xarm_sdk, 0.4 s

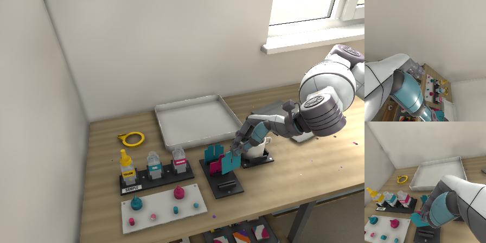R 754 -255 153, 63 34 -70, 34 -93 -14, 0, tips 21 49 153, 25 66 155, 9 54 82. L 618 212 356, 35 -92 -18, -82 -39 43, 119, tips 21 13 152, 30 -130 154, 6 -130 154. Base. Camera 821 304 670, 14 -79 -59, -99 -13 -6
right.set_servo_cartesian([754.2, -255.1, 152.6, -168.6, -44.7, 12.2])
right.set_gripper_position(0)
right.move_thumb(21.2, 49.4, 152.8)
right.move_index(24.8, 66.2, 154.7)
right.move_middle(8.8, 54.1, 82.0)
left.set_servo_cartesian([617.7, 211.5, 355.9, 112.4, -62.4, 0.4])
left.set_gripper_position(850)
left.move_thumb(21.3, 13.5, 151.9)
left.move_index(29.9, -129.6, 153.6)
left.move_middle(5.8, -130.1, 154.5)
base.move(0.0, 0.0, 0.0)

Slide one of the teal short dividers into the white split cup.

right.set_servo_cartesian([743.3, -287.7, 175.3, -168.6, -45.2, 30.5])
right.move_thumb(23.2, 62.7, 147.9)
right.move_index(26.9, 53.0, 149.7)
right.move_middle(8.8, 55.1, 78.6)
left.set_servo_cartesian([617.8, 211.8, 355.7, 112.5, -62.4, 0.4])
base.move(0.1, -0.1, 0.0)
